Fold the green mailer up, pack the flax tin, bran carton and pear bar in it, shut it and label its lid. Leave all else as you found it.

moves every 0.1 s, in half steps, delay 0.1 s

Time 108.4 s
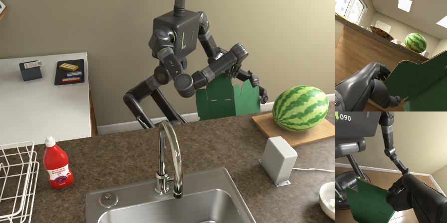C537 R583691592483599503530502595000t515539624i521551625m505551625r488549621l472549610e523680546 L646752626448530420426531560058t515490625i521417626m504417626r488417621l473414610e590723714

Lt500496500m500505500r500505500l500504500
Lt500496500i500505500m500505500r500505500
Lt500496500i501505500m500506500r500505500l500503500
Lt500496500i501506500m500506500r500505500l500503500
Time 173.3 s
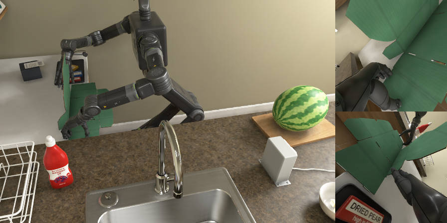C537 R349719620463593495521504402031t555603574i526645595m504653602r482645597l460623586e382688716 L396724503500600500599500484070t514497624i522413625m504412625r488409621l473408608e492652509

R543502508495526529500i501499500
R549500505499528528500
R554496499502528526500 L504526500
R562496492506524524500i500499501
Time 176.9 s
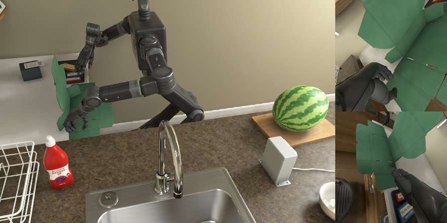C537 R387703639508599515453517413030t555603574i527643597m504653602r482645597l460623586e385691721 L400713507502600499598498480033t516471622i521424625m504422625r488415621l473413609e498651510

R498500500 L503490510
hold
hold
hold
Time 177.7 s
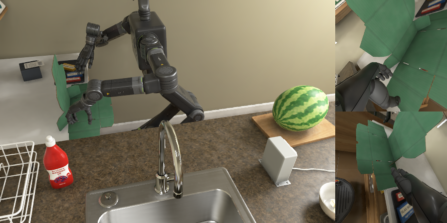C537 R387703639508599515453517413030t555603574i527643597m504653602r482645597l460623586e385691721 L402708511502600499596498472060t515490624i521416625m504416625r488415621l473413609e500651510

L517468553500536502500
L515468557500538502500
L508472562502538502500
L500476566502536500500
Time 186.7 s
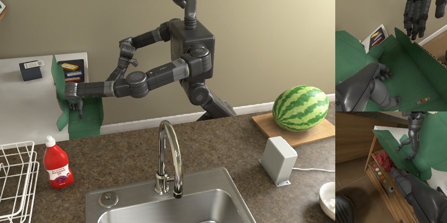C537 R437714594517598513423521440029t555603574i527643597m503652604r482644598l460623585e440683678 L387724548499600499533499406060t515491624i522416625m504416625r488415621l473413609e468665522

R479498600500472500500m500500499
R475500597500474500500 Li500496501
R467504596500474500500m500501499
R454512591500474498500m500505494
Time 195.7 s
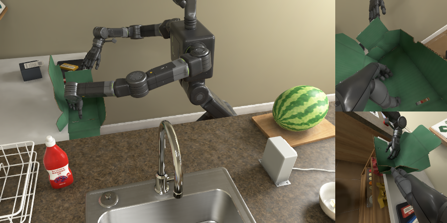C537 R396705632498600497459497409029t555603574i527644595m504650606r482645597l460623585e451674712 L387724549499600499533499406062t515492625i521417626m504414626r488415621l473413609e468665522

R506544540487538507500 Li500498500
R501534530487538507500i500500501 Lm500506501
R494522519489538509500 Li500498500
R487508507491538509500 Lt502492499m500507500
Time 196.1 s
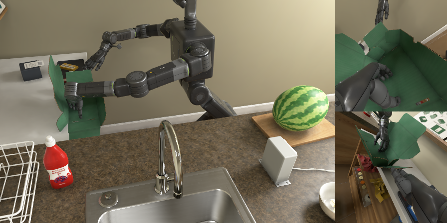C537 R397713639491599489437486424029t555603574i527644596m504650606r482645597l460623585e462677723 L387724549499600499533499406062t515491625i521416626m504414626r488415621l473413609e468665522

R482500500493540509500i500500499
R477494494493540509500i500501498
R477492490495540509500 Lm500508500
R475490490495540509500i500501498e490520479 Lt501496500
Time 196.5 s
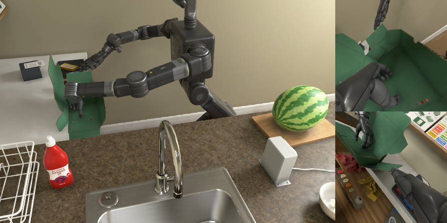C537 R393713640482598487420478444028t555603574i527642598m504650606r482645597l460623585e464679724 L387724549499600499533500406058t516488624i521415625m503414625r488415621l473413609e468665522

R477490490495538509500i500502497 Lt501497500m501508500
R485492493497526506500i500502497 Lt501498501
R493498495i500502497 Lt501499501
hold
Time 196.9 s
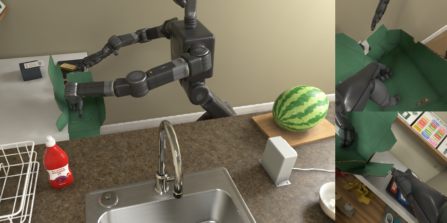C537 R389711638475596489411473463027t555603574i527642600m504650606r482645597l460623585e462683720 L387724549499600499533499406056t516487624i521415625m504418625r488415621l473413609e468665523

Lt500501500
R500498498 Lt500501500m500503500
Lt500502500i500500499m500502500
hold
Lt500503501m500501501
R500498496 Lt500503501i500501501m500500501
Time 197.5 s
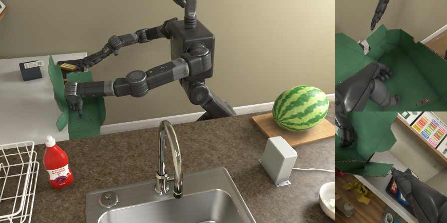C537 R389711638475596489411473463027t555603574i527641600m504650606r482645597l460623585e462683720 L387724549500600498533499406056t515488624i521415625m504419625r488415621l473413609e468664523

Lt500504501m500499501
Lm500498501
R500500498 Lt500505500
Lt500506500m500497501
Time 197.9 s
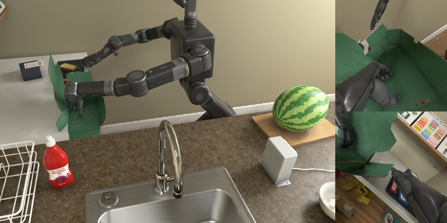C537 R389711638475596489411473463027t555603574i527641600m504650606r482645597l460623585e462684720 L387724549500600498533498406055t515487625i521415625m504419625r488415621l473413609e468664523

Rt504499501i500501499
Rt519481511i498493507m500498501r500498502l500500501 Lt499507499m500496501
Rt521453530i496480517m500482512r502489510l502498503 Lt499508499i499501500m500495501
Rt499425543i495470521m500466517r503483515l505492510
Rt456411539m500463514r504468520l509485515 Lt500504500m500495501
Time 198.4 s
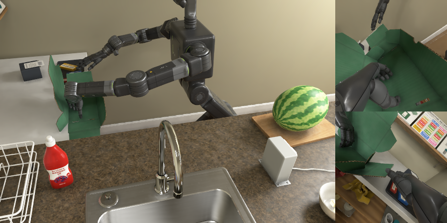C537 R389711638475596489411473463039t573585586i525633608m504645612r483641601l461622586e462684720 L387724549500600499533499406060t515492624i521415625m504418625r488415621l473413609e468665523

Rt442430521i498484508m500478506r503475514l509485513 Lm500494501
Rt459459503m500489501r502482507
Rt484482497m500496500r501493502l503496503 Li500503501
Rt492494498 Lt500503501m500493502
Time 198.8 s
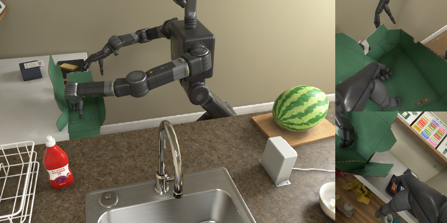C537 R389711638475596489411473463096t524494625i521607624m504608625r487610621l471606601e462683720 L388724549500600499533499406061t515492624i521415625m504418625r488415621l473413609e468665523

R497504486500508498500
R493512467502520496500 Lt500502500
R487518451501530492500t498499500 Lt501501500i500503500
R487518443503536492500 Lm500494501
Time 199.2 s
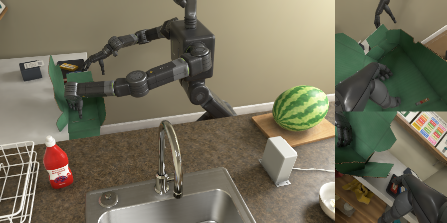C537 R389712636475596491409474468096t516488623i521606624m504607625r487607621l472604602e460686716 L388724549499600499533499406062t515493625i521415626m504416625r488415621l473413609e468665523

R492514442504536498500
R504506437503532508500 Lt501500500i500504500
R514496436500526520500
R524492437501520528500i501499500e488528441
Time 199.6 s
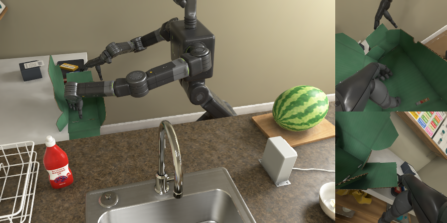C537 R387714626475597497404475490096t515488623i520606624m504607625r487607621l472604602e453693700 L387724549499600499533499406062t515492625i521415626m504416625r488415621l473413609e468664523

R530488439501516532500 Lt500499500
R531484441501516534500i501500500 Li500505500
R530488437501516530500 Lm500494501
R530492433502520526500 Lt501498500
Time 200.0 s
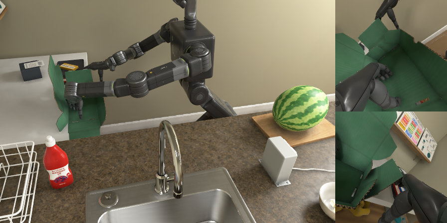C537 R391711614456590501410456503096t515488623i521606624m504606625r487607621l472604602e451699688 L387724549499600499533499406062t515492624i521415626m504416625r488415621l473413609e468665522

R529494427502522518500
R527496423503524508500e496508390
R514496434502518502500e493498406 Lt501498500i499506499m499494501
R494496454502510498500e492492440 Lt500497500i499507499
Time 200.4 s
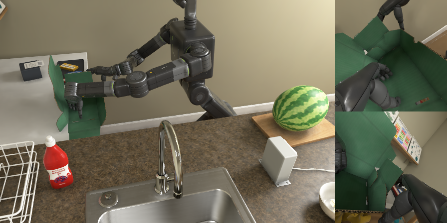C537 R397710601446584509418445515096t515488623i521606624m504606625r487607621l472604602e451703669 L387724548499600499533499406062t515492624i521414625m504415625r488415621l473413609e468665522

R479496474e493490467
R472494481500500496500 Lm499496501
R470496481500500496500t501501500 Li500502501
R470496479499500494500 Lt501498501
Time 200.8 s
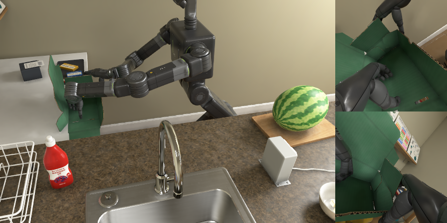C537 R395709594447584512418446519096t514487623i521606624m504606625r487607621l472604602e450701660 L388724548499600499533499406060t515491624i520419625m504414625r488415621l473413609e468665522

R474496484 Li501501501m500497502
Li501500501
R496500496t503501501 Lm500498501
Li501499500
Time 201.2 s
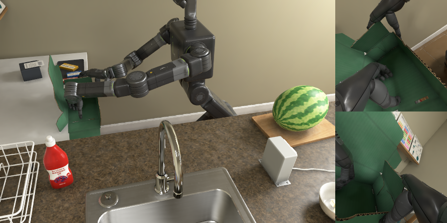C537 R390708592449585511417448519096t513487622i521606624m504606625r487607621l472604602e449700657 L387724548499600499534499406059t515490625i520419625m504414625r488415621l473413609e468665522

Rt504502501 Li501498500m500499501
Rt503503501
Rt503503501 Lt500499500i501497500m500500501
hold
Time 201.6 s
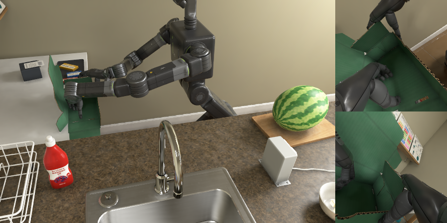C537 R390708591449585511417448519096t515487623i521606624m504606625r487607621l472604602e449700657 L387724548499600499534499406059t515490625i521419625m504414625r488415621l473413609e468665522

Rt502503501 Li501496500
Rt502504501 Li501496500m500501501
Li501495500
Lt500499499
Rt502505501 Lm500502501
hold
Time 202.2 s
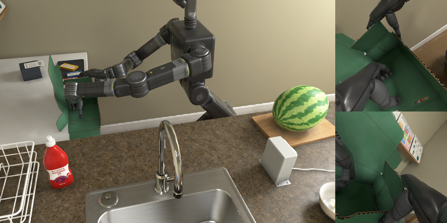C537 R390708591449585511417448519096t515487623i521606624m504606625r487607621l472604602e449700657 L387724548499600499533499406061t515491624i522416625m504414625r488415621l473413609e468665522

Rt503505501
Rt502503500 Li500497501m501503502
Lt500498501
Rt502502500
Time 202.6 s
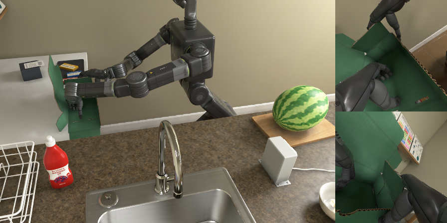C537 R391708591449585511417448519096t516490623i521606624m504606625r487607621l472604602e449700657 L387724548499600499533500406061t515491624i522416626m504414625r488415621l473413609e468665522

Rt502503501 Lm501503501
hold
Lm500504500
Li499498499
hold
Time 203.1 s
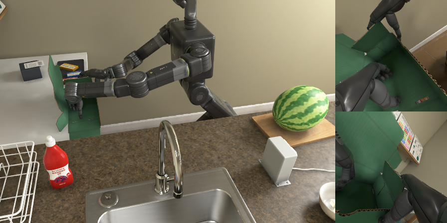C537 R390708591449585511417448519096t516490623i521606624m504606625r487607621l472604602e449700657 L387724548499600499533500406061t515491624i521415626m504415626r488415621l473413609e468665522

hold
Rt501503501 Lt500498500m501504501
Lm501504501
Li500499500
Rt501503500
hold
Lt499497500i500500501
hold
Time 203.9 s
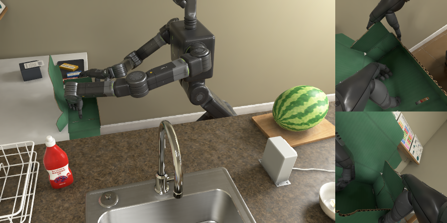C537 R390708591449586511417448519096t516490623i521606624m504606625r487607621l472604602e449700657 L387724549499600499533499406062t515492624i521415625m504415625r488415621l473413609e468665522

hold
Rt501502501 Lm501505501
Lt499496500i500501499
hold
Lm501505500
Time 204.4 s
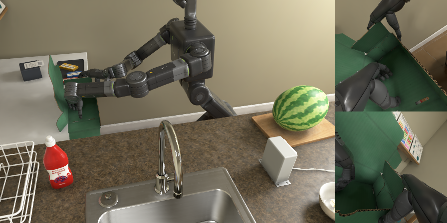C537 R390708591449585511417448519096t515489623i521606624m504606625r487607621l472604602e449700657 L387724549499600499534500406061t515492624i521415625m504415625r488415621l473413609e468665522

R498500500500500500500
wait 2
Li500500501
Lt499495501
hold
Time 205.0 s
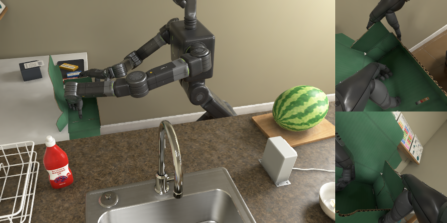C537 R390708591449586511417448519096t515489623i521606624m504606625r487607621l472604602e449700657 L387724549499600499534499406061t515492624i521416625m504415625r488415621l473413609e468665522

Lt499495500
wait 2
Lm500502501
Li501501500
hold
Lt500496500m500501501
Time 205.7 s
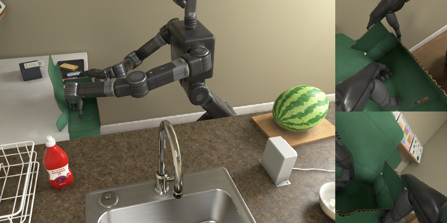C537 R390708591449586511417448519096t515490623i521606624m504606625r487607621l472604602e449700657 L387724548499600499534499406059t515491624i521415625m505417625r488415621l473413609e468665522

Li501502500
hold
Lm500500501
hold
Lm499500501
Lm499499501
hold
hold
Lm499499501
Lm499498501
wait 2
Li501503501m499498501
R498498498500500502500
R499482492503492510500 Li501503500
R498466482504482518500 Lm499497501
R497470472503472514500 Lt501497500i501504500
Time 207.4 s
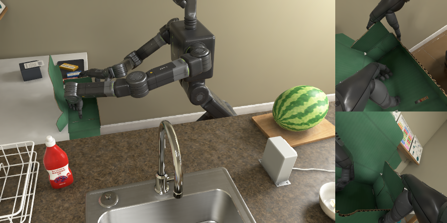C537 R390707591447584510417446517096t515489623i521606624m504606625r487607621l472604602e449699658 L387724548499600499533499406059t515490624i521415626m504416625r488415621l473413609e468665522

R497488466500466500500e490488525 Li500504500
R495502468501462488500e489488529
R493506473500462484500e489488531
R492508481500462482500i501500500e491488533 Lt501497500
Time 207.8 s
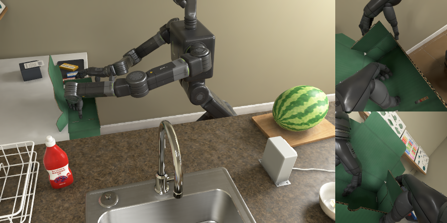C537 R390704585444583500417444499096t513490623i520606624m504606625r487607621l472604602e447697662 L388724548499600499533499406059t515490624i521415625m504417625r488415621l473413609e468665522

R493508485502462480500t505502500 Lt501497500m500496501
R491508491502462482500
R490510497504462482500t506503501i502499500 Lm500495501
R490512503504462484500i503499500
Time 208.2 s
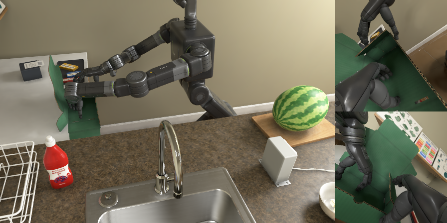C537 R389705583456589489414455477096t514489622i519606624m504606625r487607621l472604602e445694669 L388724548499600499533499406059t515491624i521415625m504417625r488415621l473413609e468665522

R491514507505464485500 Li501504500
R493514507503476492500 Lm500495501
R496508504502488496500t497504501i502497501 Lt502498500
Rt495504501i502495502 Li500505500
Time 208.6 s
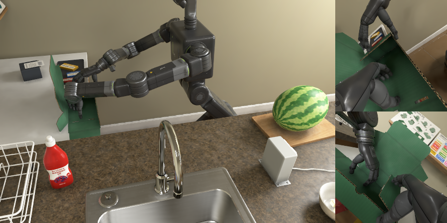C537 R388707583467593483418463457096t521489623i521607623m504606625r487607621l472604602e444691676 L387724548499600499534499406059t515490624i521415625m504416625r488415621l473413609e468665522

Rt494504501i502493502
Rt493504500i501492502 Li500506501
Rt493504500i500492502
R496504500t493504500i500493502 Lt501499501m500494502
